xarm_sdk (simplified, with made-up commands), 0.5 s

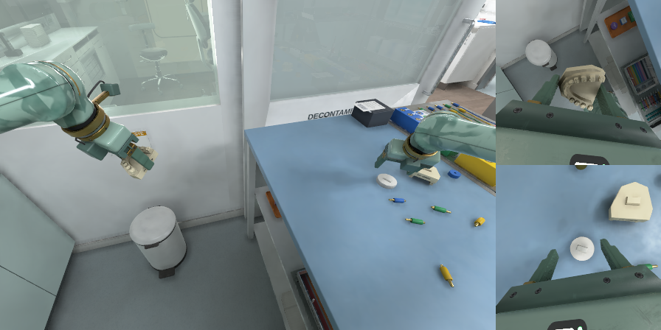R 623 -453 69, 41 -15 -90, -35 -94 0, 80. L 515 262 194, 34 -16 -93, -43 -90 -1, 70. Base. Head 0 42. Camera 139 0 514, 74 0 -67, 0 -100 0
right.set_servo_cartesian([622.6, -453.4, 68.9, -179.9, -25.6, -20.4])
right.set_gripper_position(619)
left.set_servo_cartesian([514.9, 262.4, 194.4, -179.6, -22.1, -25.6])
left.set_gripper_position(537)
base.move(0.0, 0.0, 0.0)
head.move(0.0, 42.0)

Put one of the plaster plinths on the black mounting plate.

right.set_servo_cartesian([622.4, -454.7, 58.4, -179.9, -25.9, -20.4])
left.set_servo_cartesian([514.4, 262.4, 194.9, -179.6, -22.2, -25.6])
left.set_gripper_position(461)
base.move(-0.1, 0.0, 0.0)
head.move(0.1, 42.1)
